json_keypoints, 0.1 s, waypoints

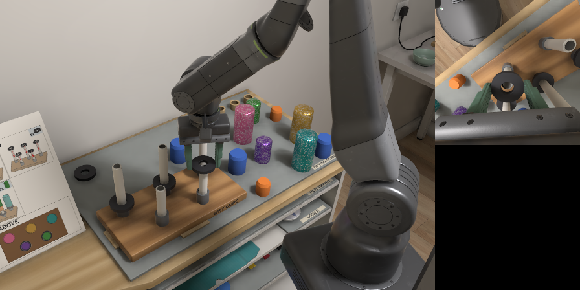R 366 249 157, 0 -1 -100, 17 99 -1, 56. Base. Camera -401 497 839, 74 -27 -62, -32 -95 3
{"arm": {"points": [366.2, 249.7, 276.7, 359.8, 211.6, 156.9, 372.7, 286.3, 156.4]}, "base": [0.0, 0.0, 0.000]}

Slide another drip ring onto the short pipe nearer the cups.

{"arm": {"points": [366.8, 249.7, 236.6, 360.7, 216.4, 116.9, 371.9, 281.5, 116.4]}, "base": [0.1, -0.1, 0.000]}
